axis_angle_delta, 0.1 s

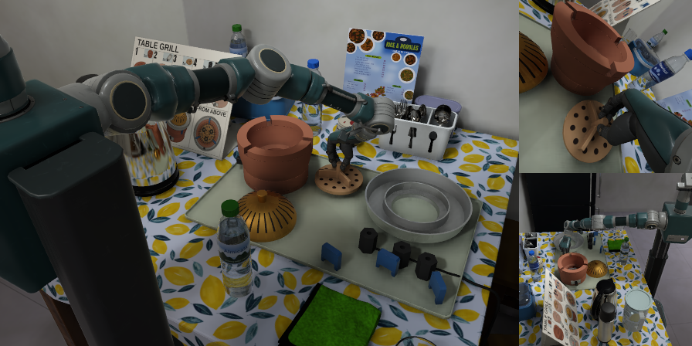R -49 -742 79, 0 -1 -100, 97 -25 0, 8, tips 16 35 124, 23 58 124, 6 59 124, -9 40 61, -20 39 55. Base. Camera -560 183 845, 53 -60 -60, -77 -63 -4

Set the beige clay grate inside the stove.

position: -0.2 -0.1 2.4; rotation: 0.07 -0.04 -1.00 1.5; gripper: 0.0; thumb: 0.2 2.3 -0.9; index: -0.2 -1.1 -0.4; middle: 0.0 -1.2 -0.5; ring: 0.0 0.0 -0.2; little: 0.0 0.0 -0.2
base: 0.0 0.0 0.0
